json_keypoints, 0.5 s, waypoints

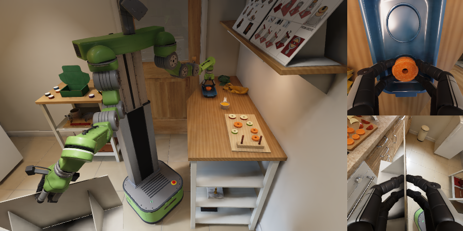R 362 -623 1124, -44 -53 -72, -87 45 20, 0, tips 18 -6 146, 18 7 145, -18 8 146, -18 -5 146. L -15 790 890, 0 0 -100, -77 -64 0, 41, tips 19 28 146, 18 -28 146, -18 -29 146, -18 29 146. Base. Camera 947 -553 1662, -62 56 -55, 70 72 -5
{"right": {"points": [415.4, -559.4, 1210.9, 371.0, -627.4, 1122.0, 353.6, -618.3, 1126.0], "thumb": [18.3, -5.9, 145.7], "index": [18.4, 7.4, 145.4], "middle": [-18.4, 8.0, 145.8], "ring": [-18.4, -5.3, 145.7]}, "left": {"points": [-14.6, 789.6, 1010.1, -38.3, 770.3, 890.1, 8.4, 809.2, 890.1], "thumb": [18.7, 28.4, 146.3], "index": [18.4, -28.3, 146.1], "middle": [-18.4, -28.6, 146.3], "ring": [-18.4, 28.7, 146.4]}, "base": [0.0, 0.0, 0.000]}

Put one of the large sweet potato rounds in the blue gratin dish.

{"right": {"points": [415.5, -559.0, 1211.8, 370.9, -627.0, 1122.9, 353.6, -617.9, 1126.9], "thumb": [18.3, 6.2, 140.2], "index": [17.4, -16.6, 131.3], "middle": [-18.4, -15.7, 131.8], "ring": [-18.4, 12.1, 137.4]}, "left": {"points": [-14.5, 790.0, 1005.9, -41.7, 766.1, 886.0, 12.6, 813.5, 885.9], "thumb": [18.7, 36.0, 146.3], "index": [18.4, -36.0, 146.2], "middle": [-18.4, -36.3, 146.3], "ring": [-18.4, 36.1, 146.3]}}
